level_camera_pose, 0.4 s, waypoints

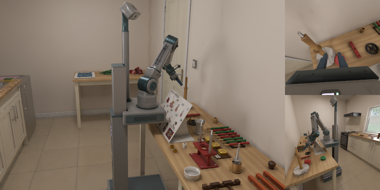R 360 507 2062, 65 76 -2, -8 4 -100, 33. Base. Camera 760, 0 29 96, 100 -1 0
R590627765565576498492504400033 B500500500

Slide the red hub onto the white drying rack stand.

R585661755573566520505525403097
